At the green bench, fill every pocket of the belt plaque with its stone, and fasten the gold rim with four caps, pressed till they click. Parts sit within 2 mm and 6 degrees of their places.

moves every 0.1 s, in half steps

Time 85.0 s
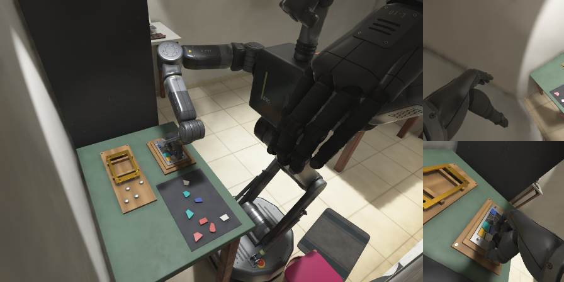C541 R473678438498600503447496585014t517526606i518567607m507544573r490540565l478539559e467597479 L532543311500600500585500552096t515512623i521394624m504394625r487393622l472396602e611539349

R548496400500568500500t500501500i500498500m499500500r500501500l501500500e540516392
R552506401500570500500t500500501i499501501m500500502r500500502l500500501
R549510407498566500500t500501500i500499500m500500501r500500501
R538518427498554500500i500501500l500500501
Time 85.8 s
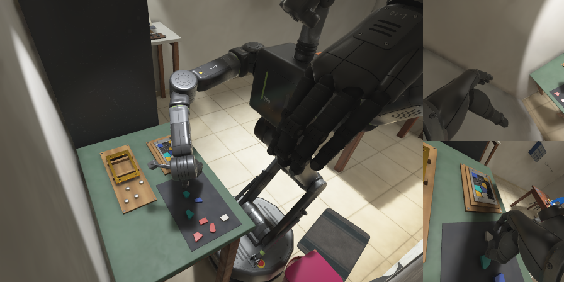C541 R487683409501600504512496599013t517527606i517567607m506543574r490540566l479539560e481610452 L532543310500600500585500552096t515512623i521394624m504394625r487393622l472396602e611539349

hold
hold
hold
R501504502
R500512502e503518503
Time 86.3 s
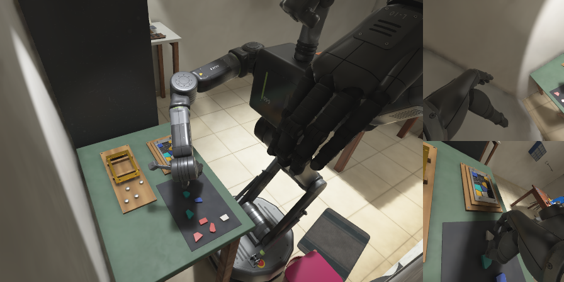C541 R487684409500600504512496599013t517527606i517567607m506543574r490540566l479539560e481611452 L532543310500600500585500552096t515512623i521394624m504394625r487393622l472396602e611539349

R500514502e503524503
R499512504e503522505
Re501516502
R501502502
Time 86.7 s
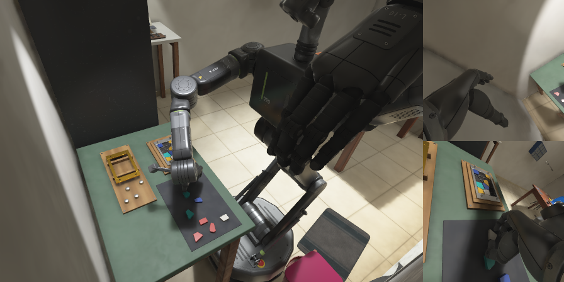C541 R487687409500600504512496599013t517527606i517567607m506543574r490540566l479539560e482615453 L532543310500600500585500552096t515512623i521394624m504394625r487393622l472396602e611539349

hold
hold
Rt500502500i500498500
Rt500505500i500495500
hold
